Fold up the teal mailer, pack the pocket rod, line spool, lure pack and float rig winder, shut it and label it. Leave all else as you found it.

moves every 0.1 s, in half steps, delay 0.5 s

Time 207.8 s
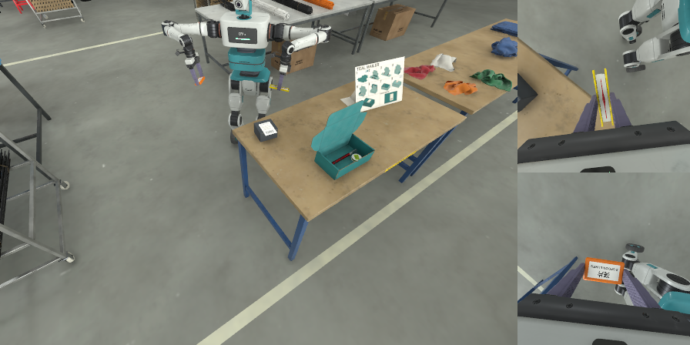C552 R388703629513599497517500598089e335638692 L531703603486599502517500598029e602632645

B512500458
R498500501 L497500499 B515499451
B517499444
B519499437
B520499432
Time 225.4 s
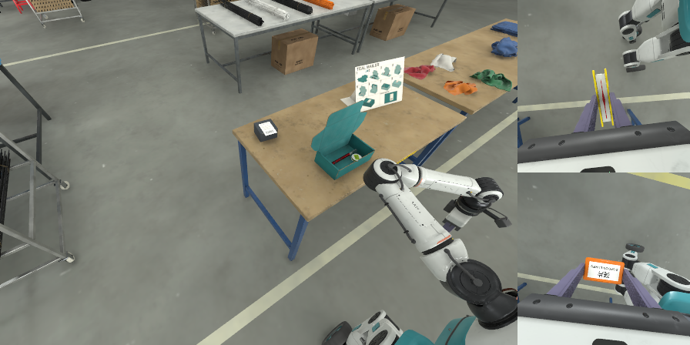C552 R762703230491599511423500436089e762638148 L669703341509599490423500436029e589633355

B565505584
B565505583
B564505582
B562505580
B561504579
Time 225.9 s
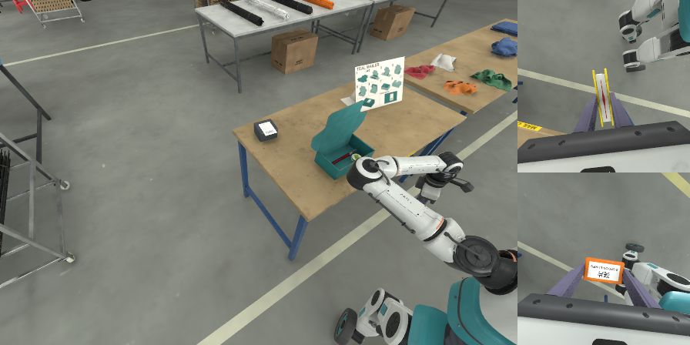C552 R781703294488599507448500415089e807638217 L657703369512599493448500414029e576633356

B560504578
B559504576
B557504573
B555504571
B553503569
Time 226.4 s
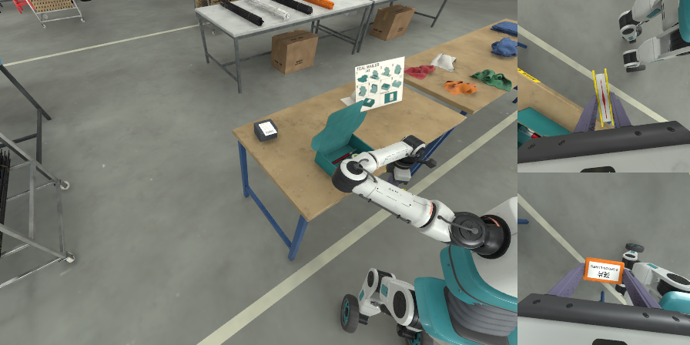C552 R777703358487599503477500403089e827638293 L636703391513599497477500403029e564633353

B551503566
B550503564
B548503561
B545502558
B542502555
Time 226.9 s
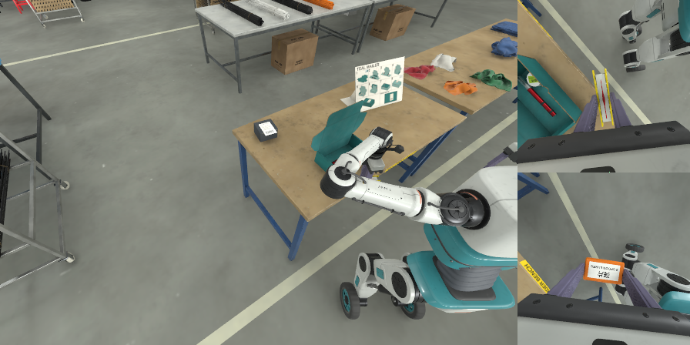C552 R758703412486599499506500400089e824638363 L613703404514599501506500400029e554633347

B540502552
L500500500 B538502548
B535501545
R502500499 B532501541
B529501537
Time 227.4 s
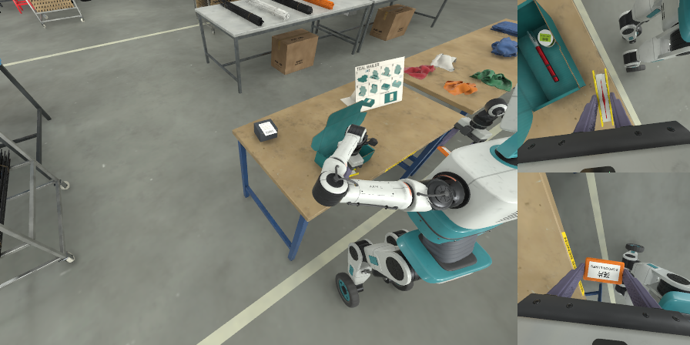C552 R731703451487599496528500404089e806638419 L592703409513599504529500404029e548633340

B526501534
B523501530
B520500526
B517500522
R502498499 L501498502 B514500519
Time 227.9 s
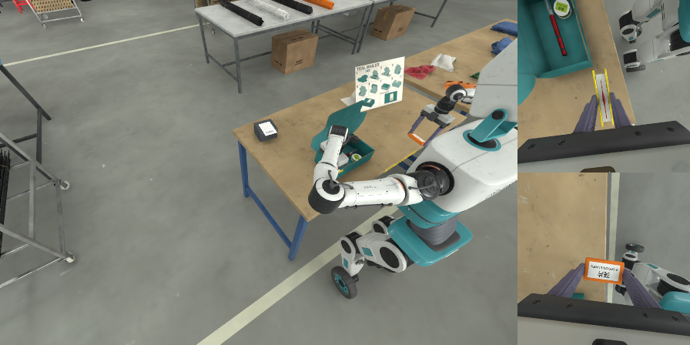C552 R706703475488599494544500410089e786638455 L576703410512599506544500410029e544633335

B511500515
B508500510
R502500499 B505500506
hold
hold
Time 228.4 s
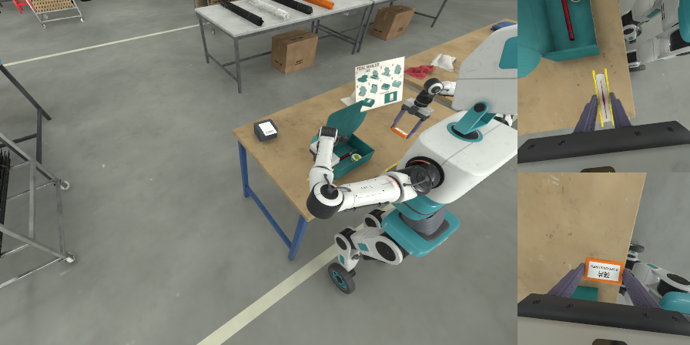C552 R691703486488599493553500415089e772638474 L567703410512599507553500415029e543633332

L506500504
L537506531499500503500
L572512561496500506500
L590514573496502506500
L590514575498502505500e503456640
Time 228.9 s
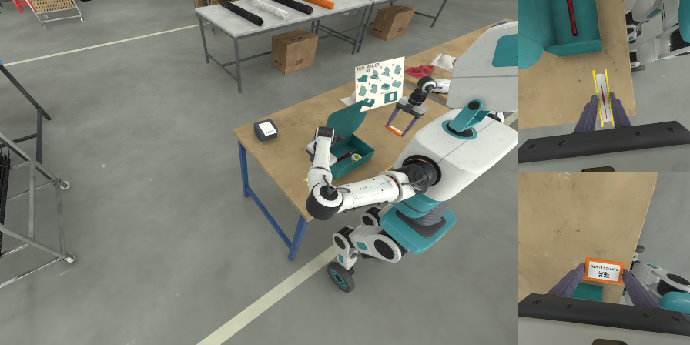C552 R687703488488599493554500416089e769638478 L566703409511599507555500416029e542633331

L590514573500500504500e519462640
L590514573500500504500e533472639
L588514576498500505500e545486637
L588514576498500505500e558492630
L590514573498500505500e569496620
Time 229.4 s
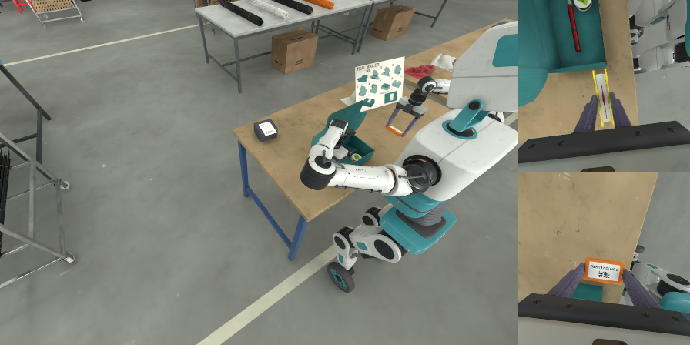C552 R687703488489599493554500416089e769638478 L584706425507600504554500416029e540623360

L584512569e570502602
L550508543501500502500
L515502516
hold
hold
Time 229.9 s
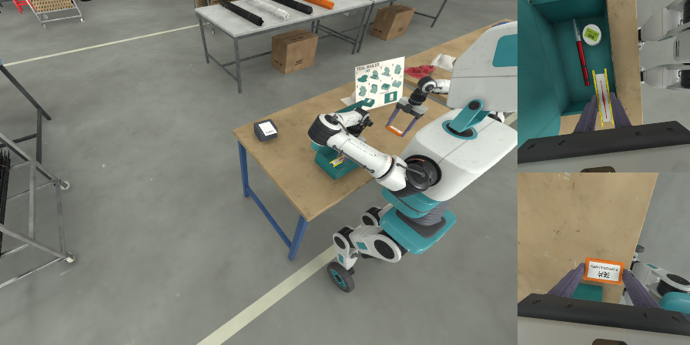C552 R687703488489599493554500416089e769638478 L608710445501600500554500416029e555618397

hold
hold
hold
hold
L498500501
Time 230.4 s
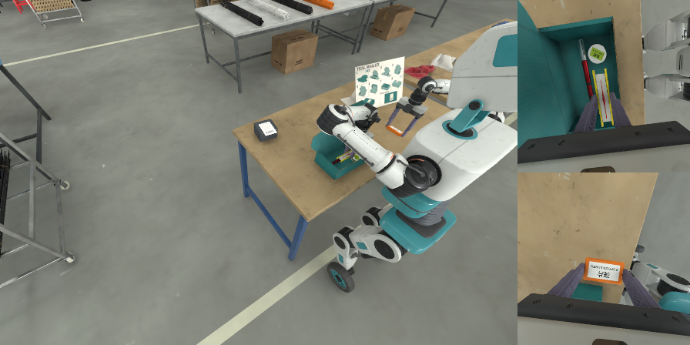C552 R687703488488599493554500416089e769638478 L615711450500600500554500416029e560619405

L498498501
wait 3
L492534496
L486566492500502500500
L488574490
L488568492
L492562495
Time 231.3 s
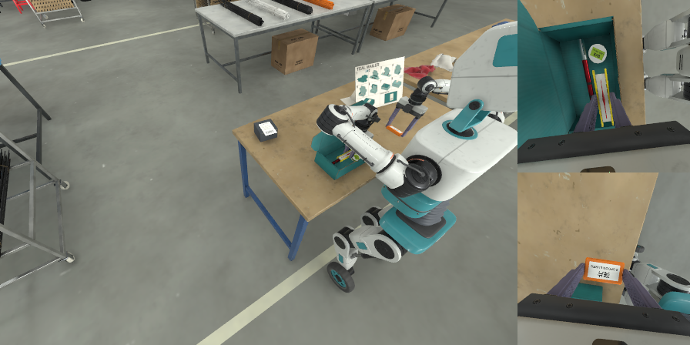C552 R687703488488599493554500416089e769638478 L615711450500600500554500416029e560618405

L494554496
L495540498
L496524500
L497512499
hold
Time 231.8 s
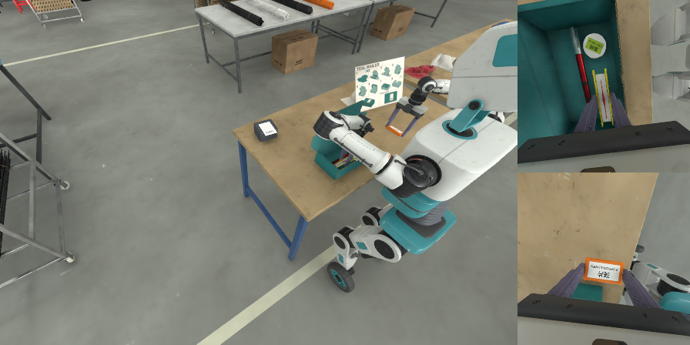C552 R687703488488599493554500416089e769638478 L612727448500600500553500415029e559629406

hold
L500500500500500500510
L500498500500500500508
hold
hold
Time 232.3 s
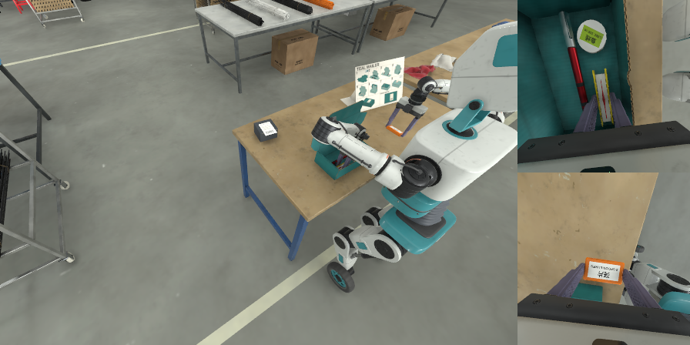C552 R687703488488599493554500416089e769638478 L611735448500600500553500415029e558632407

R493500498502496499500 L502496499
R456504491507472497500 L505472502
R417510484512446498500 L507442506e505462496
R399512480516436496500 L509416507
R399512480516434498500 L510402503
R399510480516434498500e382484544 L486416486499500498500
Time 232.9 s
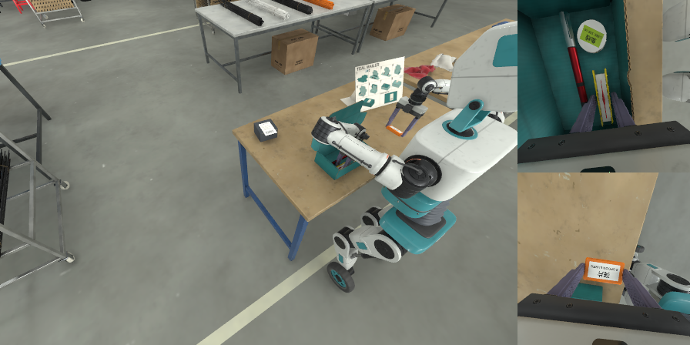C552 R687703488489599493555500417089e768638479 L611735448500600500553500415037e558632407

R396510479516434498500 L459440464500500496500
R394510480516434498500 L431464441502500495500
R394510480516434498500 L412478426504500494500e436498375
R397510481516434498500 L408486421502500493500e441508360
R397510481516434498500 L406486420502500493500e455520352
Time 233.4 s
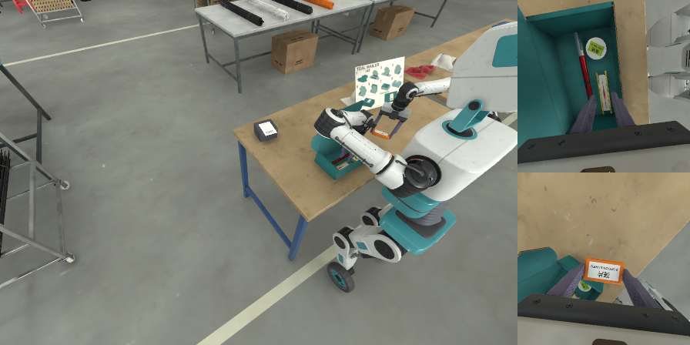C552 R661706483494600502592506462089e739635495 L611713448500600501553500415037e557620402

R394510480516434498500 L406486420502498495500e470530347
R401508482515440499500 L406486420502498495500e486538345
R441504490508462499500 L406486420502500495500
R482502498 L412486426502500495500
R499500503501500502500 L446492454
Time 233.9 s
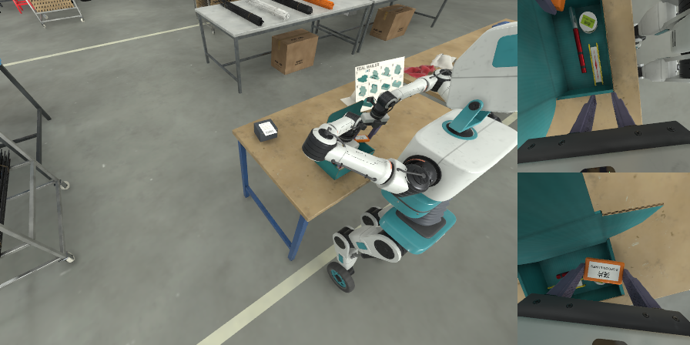C552 R632709477493599513597504526089e706633497 L589706429507600505553500415037e541621366

L481498484
R501500502
hold
hold
R506532511
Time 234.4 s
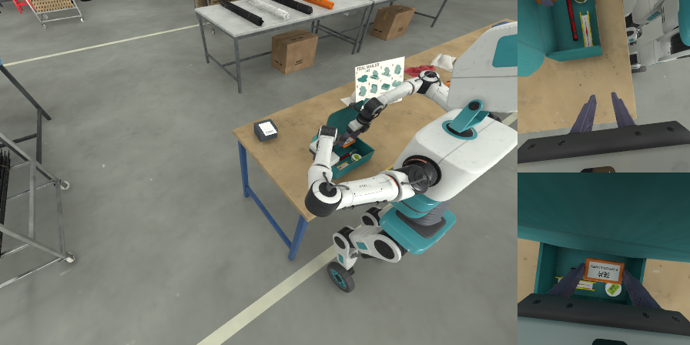C552 R618710474489598518585500553089e693634494 L567702409512599509554501416037e542633330

R512566521500498500500
R515574522
R513566518
R512560515
R512554515
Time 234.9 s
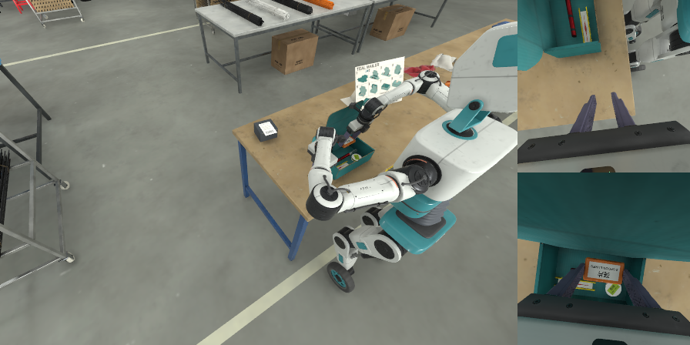C552 R619713475489598518585500553089e693635494 L566702409511599508554500416037e542633331

R511540511
R505526507
R501512504
hold
hold
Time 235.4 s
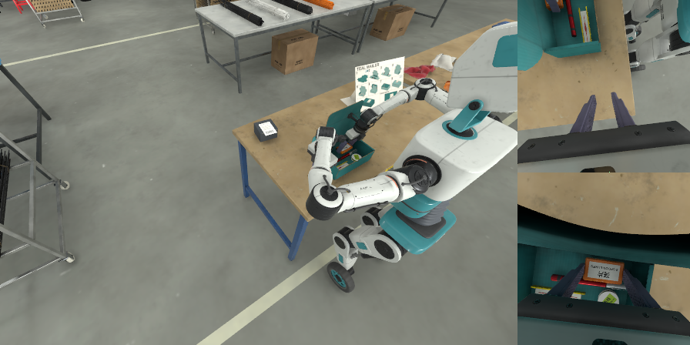C552 R622731481489598518584500554089e697645496 L566703409511599508554500416037e542633331

R502502499499500498510
R502502499499500498508
hold
hold
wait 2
R497490497
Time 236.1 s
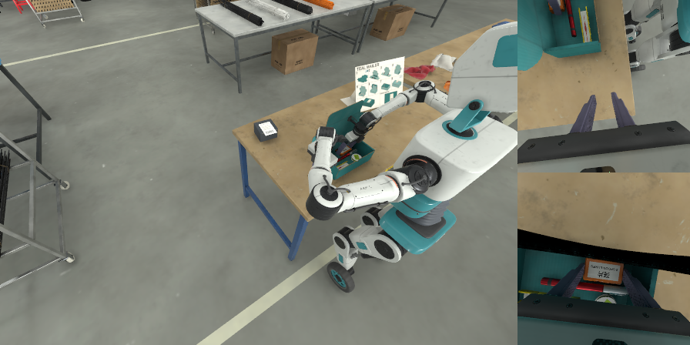C552 R623734482488598517584500554089e698646496 L566703409511599508554500416037e542633331

R493470492
R491446486
R486426480
R483416477
R483414477
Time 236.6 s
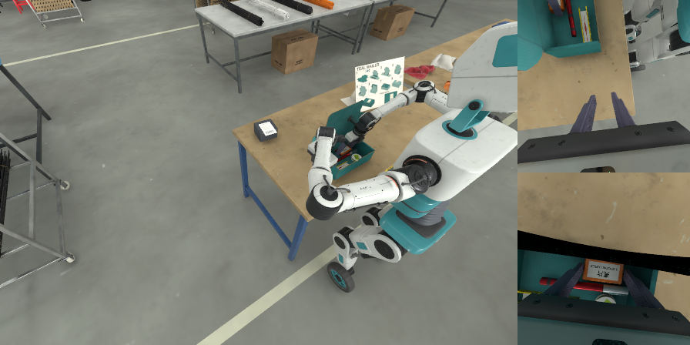C552 R623734481489598517584500554097e697646496 L566703409511599508554500416037e542633331

R487434483
R495470491500500500500
hold
hold
hold
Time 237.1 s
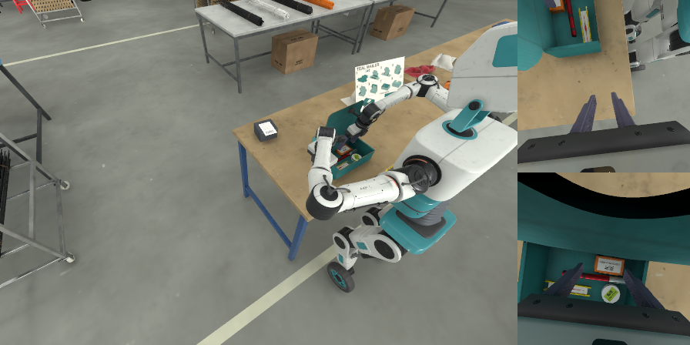C552 R619714476489598518584500554097e694636495 L566703409511599508554500416037e542633331

hold
R498502501
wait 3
R513500500497500499460 L503492514499474485500
R523500500497500497460 L505482530498450471500
R528500500497500497460 L505478537498442467500
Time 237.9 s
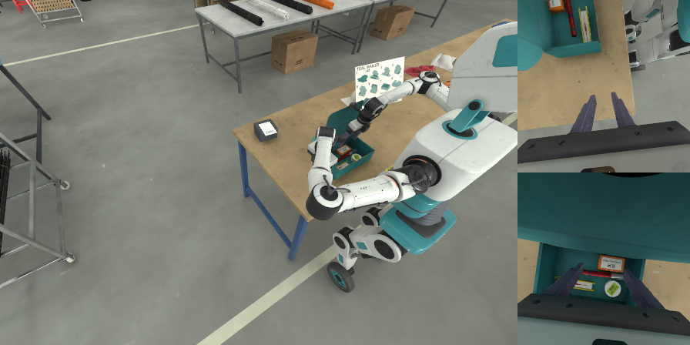C552 R618710475489598518584500554097e693634494 L566703409511599508554500416037e542633331

R529498498495500498500 L507478536498442467500
R529498498495500498460 L504478535498442467500
R529500498494500496475 L504478535498442467500
R530500499 L504476535493444464500e502498493
R530500499497500497500 L506476534488448462500e498492507
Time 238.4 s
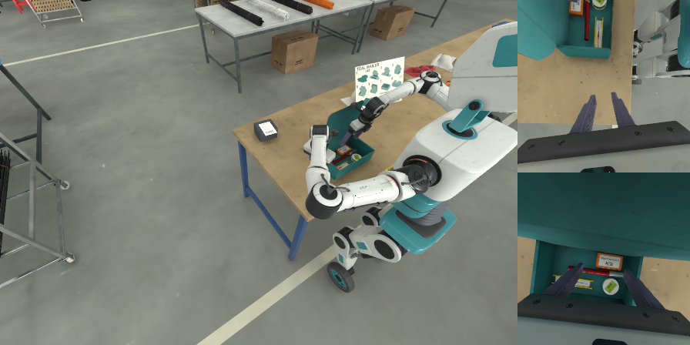C552 R622710475490598516584500554084e696634495 L567699415526596512575488436037e542633332

R530500499494500496500 L506476534485450461500e497496510
R527500498494500496500 L504476535484450457500
R527500498494500496500 L504476535484452457500
R529500498 L504474535482454458500
R529500498497500497500 L504474535479456456500
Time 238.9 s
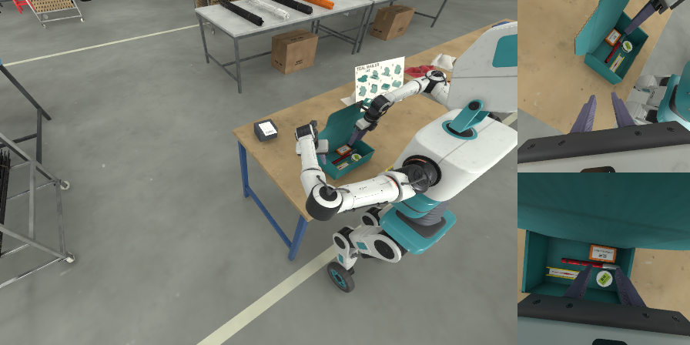C552 R630710474492599511584500554038e704634497 L569693424546585526589456484037e542633332

R528498500494500496500 L503474535476458453500
R528498500494500496500 L502476533473464452500
R529500498495500498500 L504474533471468451500
R529500498497500497500 L503474531470468449500e496496523
R529500498496500495500 L504472533470468449500
